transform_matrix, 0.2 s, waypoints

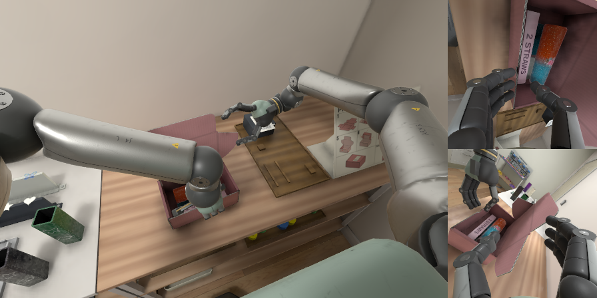R 585 -231 1116, -12 97 -22, 67 24 70, 79, tips 0 -49 145, 23 47 146, 0 48 147, -23 48 147. L 439 -89 984, 38 -10 -92, 92 13 36, 26, tips 0 23 145, 23 -21 147, 0 -21 146, -23 -21 147. Base. Head -20 48. Camera 130 -31 1573, 62 -23 -75, -34 -94 0
right matrix: -0.731 0.671 -0.120 0.585 0.065 0.244 0.968 -0.231 0.679 0.700 -0.222 1.116; gripper: 0.079; thumb: 0.000 -0.049 0.145; index: 0.023 0.047 0.146; middle: 0.000 0.048 0.147; ring: -0.023 0.048 0.147
left matrix: -0.080 0.923 0.377 0.439 0.987 0.126 -0.099 -0.089 -0.139 0.364 -0.921 0.984; gripper: 0.026; thumb: 0.000 0.023 0.145; index: 0.023 -0.021 0.147; middle: 0.000 -0.021 0.146; ring: -0.023 -0.021 0.147
base: 0.000 0.000 0.000
head: -0.348 0.839

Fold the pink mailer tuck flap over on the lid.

right matrix: -0.572 0.812 -0.113 0.594 0.106 0.210 0.972 -0.228 0.813 0.544 -0.207 1.119; gripper: 0.080; ring: -0.023 0.048 0.146
left matrix: -0.079 0.923 0.376 0.444 0.987 0.126 -0.103 -0.089 -0.143 0.363 -0.921 0.974
